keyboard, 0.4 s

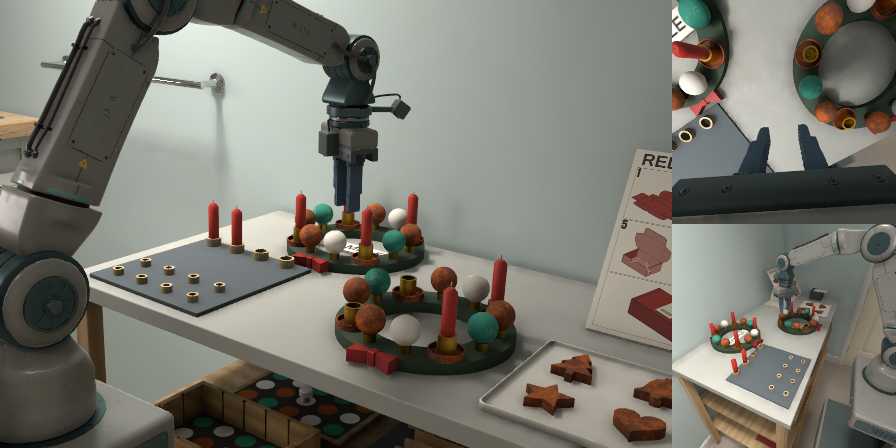R 28 319 1229, 1 100 0, 43 -1 -90, 32. Base. Camera 491, 1 28 96, 100 -3 0

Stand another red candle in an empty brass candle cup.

> a66 f12 w68 q1
